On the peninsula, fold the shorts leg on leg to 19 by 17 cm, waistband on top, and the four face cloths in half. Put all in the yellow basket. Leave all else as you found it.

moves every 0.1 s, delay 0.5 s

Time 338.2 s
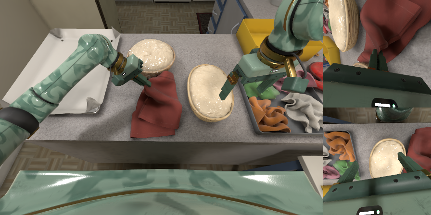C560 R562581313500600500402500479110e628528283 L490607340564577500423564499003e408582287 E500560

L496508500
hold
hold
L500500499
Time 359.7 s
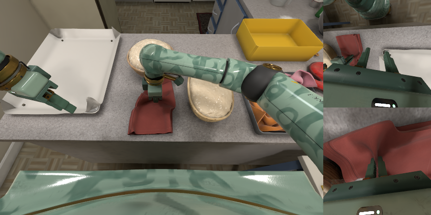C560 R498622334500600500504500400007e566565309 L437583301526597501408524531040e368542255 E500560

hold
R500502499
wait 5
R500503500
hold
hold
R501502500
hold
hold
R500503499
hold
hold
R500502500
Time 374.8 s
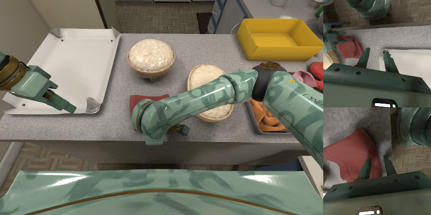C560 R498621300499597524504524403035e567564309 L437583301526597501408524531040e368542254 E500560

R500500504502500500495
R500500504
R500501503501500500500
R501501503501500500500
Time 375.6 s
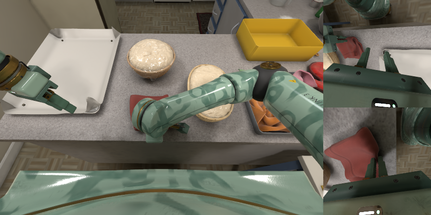C560 R498621302499596528504528404008e567564309 L437583301526597501408524531040e368542255 E500560

hold
hold
R500489503
R500478507
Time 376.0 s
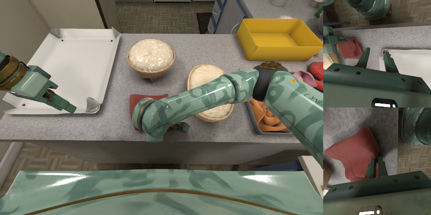C560 R498621303498596529504529404008e567564309 L437583301526597501408524531040e368542255 E500560

R500471510
R500470511
R500468512e502478506
R500467514e502477505
R501465517e503475505
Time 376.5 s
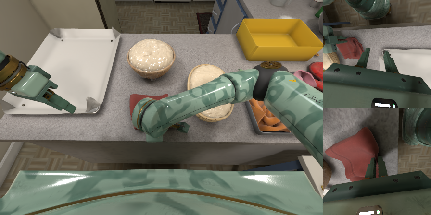C560 R498619304499596529504529404007e567563310 L437583301526597501408524531040e368542255 E500560

R501462521e504473505
R502461524e506472504
R502460526e504473502
R503460524e505475501
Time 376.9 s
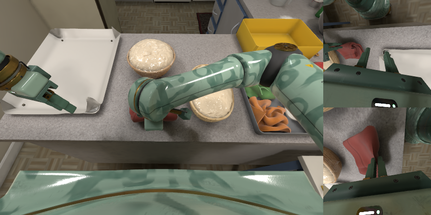C560 R498607308498596529504529404006e568553313 L437583301526597501408524531040e368542254 E500560

R505460523e505475500
R507463519501500500500e507476500
R510464517502500500500e509477499
R515465516502500500500e513478497
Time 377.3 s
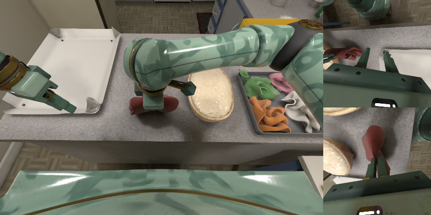C560 R498591317498596529504529404006e570542315 L437583301526597501408524531040e368542254 E500560

R520466514502500500500e517479495
R524467513502501500500e520482494
R527468512502501499500
R530469511502500499500
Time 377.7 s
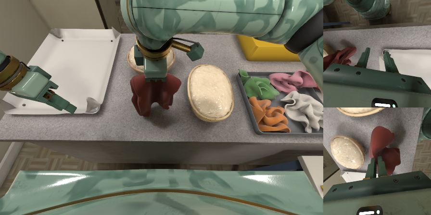C560 R500575326498596529504529404006e572532315 L437584301526597501408524531040e368542254 E500560

R530472508502500500500
R520482504
R508493501
hold
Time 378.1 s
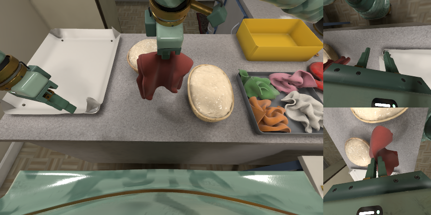C560 R508560333498595532504532405006e579524313 L437584301526597501408524531040e368542255 E500560

hold
hold
hold
hold
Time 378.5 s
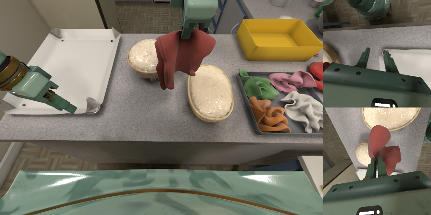C560 R519550336498594534503534406006e589518310 L437584301526597501408524531040e368543255 E500560

R500500499
hold
hold
R501499499
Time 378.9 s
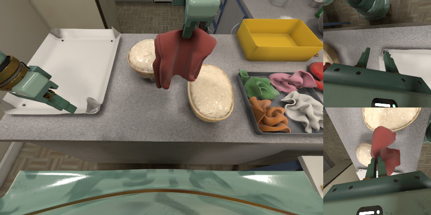C560 R519549336498594534503534406006e589517309 L437584301526597501408524531040e368542254 E500560

hold
B501497500
B503486500
B506471500
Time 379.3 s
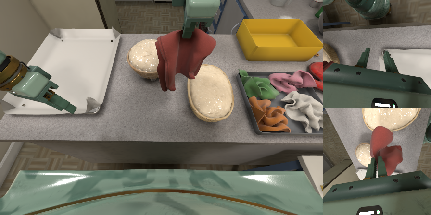C560 R519550336498594534503534406006e589518310 L437584301526597501408524531040e368542254 E500560

B508460500
B508457500
B507463500
B505477500
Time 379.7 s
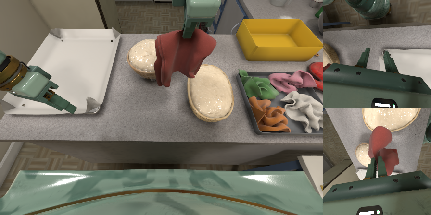C560 R519550336499594534503534406006e590517310 L437584301526597501408524531040e368542255 E500560

hold
B500498500
B500498500
B501497499
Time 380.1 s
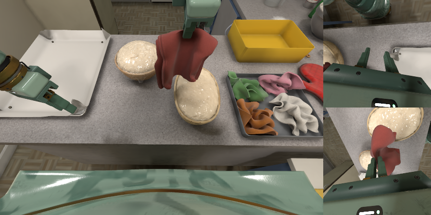C560 R519550336498594534503534406006e588517309 L437584301525597501408524531040e367542254 E500560

B501496499
B501496500
B501495501
R499499499 B501494500
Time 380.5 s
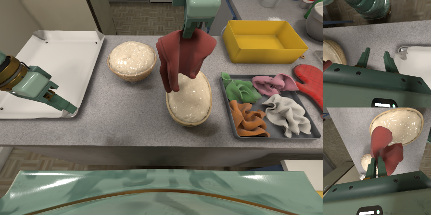C560 R519550336498594534503534406006e590517309 L437584301526597501408524531040e368543254 E500560

B501493500
B501493500
B502492500
B502491500
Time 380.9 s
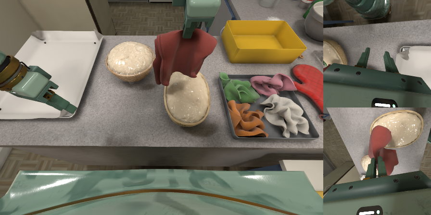C560 R519550336498594534503534406006e589517309 L437584301526597501408524531040e368542254 E500560

B502490500
B502490500
B502490500
B502490500
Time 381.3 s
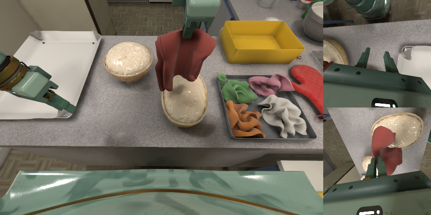C560 R519550336498594534503534406006e589517309 L437584301526597501408524531040e368542254 E500560

B502489500
B502489500
B502489500
B502489500
